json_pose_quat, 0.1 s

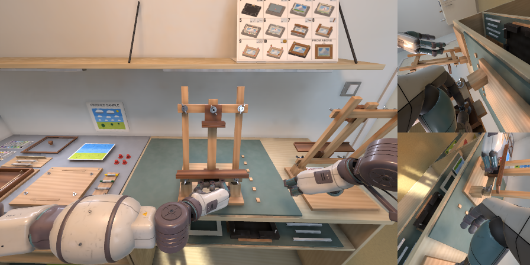R 586 -382 1002, 45 -43 -78, 33 89 -31, 78, tips 21 9 153, 34 107 155, 9 107 154. L 647 -49 976, 97 1 -25, -1 100 0, 3, tips 24 -40 134, 27 -73 135, 8 -55 85. Base. Head 0 30. Camera 217 0 1443, 87 0 -50, 0 -100 0
{"right": {"position": [0.586, -0.382, 1.002], "rotation": [0.263, 0.118, 0.937, -0.199], "gripper": 0.078, "thumb": [0.021, 0.009, 0.153], "index": [0.034, 0.107, 0.155], "middle": [0.009, 0.107, 0.154]}, "left": {"position": [0.647, -0.049, 0.976], "rotation": [0.611, -0.002, 0.791, 0.003], "gripper": 0.003, "thumb": [0.024, -0.040, 0.134], "index": [0.027, -0.073, 0.135], "middle": [0.008, -0.055, 0.085]}, "base": [0.000, 0.000, 0.000], "head": [0.001, 0.525]}

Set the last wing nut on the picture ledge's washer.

{"right": {"position": [0.587, -0.382, 1.002], "index": [0.034, 0.108, 0.155]}, "left": {"position": [0.648, -0.049, 0.975], "gripper": 0.000, "thumb": [0.025, -0.042, 0.133], "index": [0.027, -0.071, 0.135], "middle": [0.008, -0.055, 0.084]}}
